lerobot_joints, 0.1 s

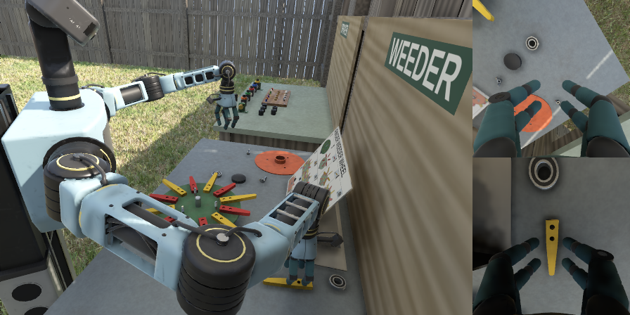R joints 80 59 -91 92 -95 81 -30, 500 -315 48, 0 0 -100, -45 -89 0, 33, tips 19 -25 131, 19 24 131, -19 25 131, -19 -25 131. L joints 87 46 -72 67 -98 104 120, 572 340 197, 0 0 -100, -18 98 0, 31, tips 19 24 131, 19 -24 131, -19 -23 131, -19 23 131. Torso joints 682. Base. Camera 150 -698 619, 37 81 -46, 92 -40 3
{"right_j1.pos": 80.1, "right_j2.pos": 59.4, "right_j3.pos": -91.0, "right_j4.pos": 92.3, "right_j5.pos": -95.3, "right_j6.pos": 80.6, "right_j7.pos": -30.1, "right_grip.pos": 30, "right_thumb_x.pos": 18.6, "right_thumb_y.pos": -25.0, "right_thumb_z.pos": 131.1, "right_index_x.pos": 18.6, "right_index_y.pos": 24.4, "right_index_z.pos": 131.5, "right_middle_x.pos": -18.6, "right_middle_y.pos": 24.7, "right_middle_z.pos": 131.2, "right_ring_x.pos": -18.6, "right_ring_y.pos": -24.7, "right_ring_z.pos": 131.0, "left_j1.pos": 87.3, "left_j2.pos": 45.7, "left_j3.pos": -71.7, "left_j4.pos": 66.7, "left_j5.pos": -98.4, "left_j6.pos": 104.2, "left_j7.pos": 120.0, "left_grip.pos": 28, "left_thumb_x.pos": 18.6, "left_thumb_y.pos": 23.7, "left_thumb_z.pos": 130.7, "left_index_x.pos": 18.6, "left_index_y.pos": -23.7, "left_index_z.pos": 130.8, "left_middle_x.pos": -18.6, "left_middle_y.pos": -23.2, "left_middle_z.pos": 130.7, "left_ring_x.pos": -18.6, "left_ring_y.pos": 23.3, "left_ring_z.pos": 130.8, "t1.pos": 682.2, "forward.pos": 0.0, "left.pos": 0.0, "turn_left.pos": 0.0}

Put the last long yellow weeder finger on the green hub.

{"right_j1.pos": 80.2, "right_j2.pos": 58.5, "right_j3.pos": -90.8, "right_j4.pos": 90.2, "right_j5.pos": -95.3, "right_j6.pos": 80.6, "right_j7.pos": -31.4, "right_grip.pos": 30, "right_thumb_x.pos": 18.6, "right_thumb_y.pos": -25.1, "right_thumb_z.pos": 131.0, "right_index_x.pos": 18.6, "right_index_y.pos": 24.6, "right_index_z.pos": 131.4, "right_middle_x.pos": -18.6, "right_middle_y.pos": 24.9, "right_middle_z.pos": 131.2, "right_ring_x.pos": -18.6, "right_ring_y.pos": -24.9, "right_ring_z.pos": 130.9, "left_j1.pos": 87.3, "left_j2.pos": 45.8, "left_j3.pos": -71.6, "left_j4.pos": 66.9, "left_j5.pos": -98.3, "left_j6.pos": 104.2, "left_j7.pos": 120.1, "left_grip.pos": 28, "left_thumb_x.pos": 18.6, "left_thumb_y.pos": 23.7, "left_thumb_z.pos": 130.7, "left_index_x.pos": 18.6, "left_index_y.pos": -23.8, "left_index_z.pos": 130.8, "left_middle_x.pos": -18.6, "left_middle_y.pos": -23.3, "left_middle_z.pos": 130.6, "left_ring_x.pos": -18.6, "left_ring_y.pos": 23.4, "left_ring_z.pos": 130.7, "t1.pos": 682.2, "forward.pos": 0.1, "left.pos": 0.2, "turn_left.pos": 0.0}
